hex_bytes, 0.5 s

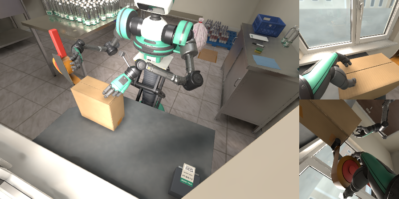R -434 471 693, -47 -5 -88, 88 4 -47, 96, tips 0 -13 120, 23 108 122, 5 106 123, -14 101 120, -30 89 109. L -174 529 560, -57 81 15, 38 9 92, 46, tips 16 -17 124, 24 -77 125, 6 -79 125, -10 -40 66, -21 -39 60. Base. Camera 792, 6 72 70, 100 -8 0

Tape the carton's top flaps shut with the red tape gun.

61885D8117F77E87530F2800800800800800800800800800800800800800800800800800800800800800CBD8926477D97F48997E77FD8D47BF8008007D98078017D9800800800
